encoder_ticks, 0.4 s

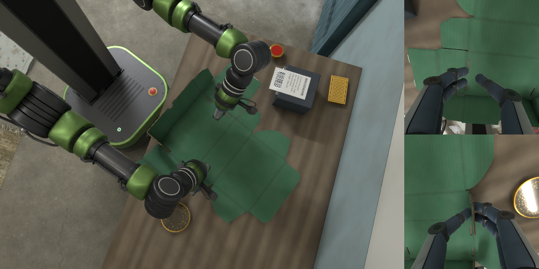R joints -5 29 63 44 -83 89, 670 -89 53, 13 7 -99, 2 -100 -7, 0, tips 0 -7 146, 12 9 147, -12 8 147. L joints -3 21 81 40 -97 99, 597 127 77, 0 0 -100, 0 -100 0, 13, tips 0 15 145, 12 -14 147, -12 -15 147. Torso joints 664. Base. Camera 710 -117 929, -14 15 -98, 78 63 -1
1996,2380,2763,2547,1106,3059,0,0,-7,146,12,9,147,-12,8,147,2018,2289,2964,2506,943,3178,13,0,15,145,12,-14,147,-12,-15,147,664,0,0,2048

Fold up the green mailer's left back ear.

2022,2377,2767,2549,1086,3041,0,0,5,140,12,-1,143,-12,1,143,2018,2290,2964,2506,943,3178,12,0,15,146,12,-14,147,-12,-14,147,664,0,0,2048
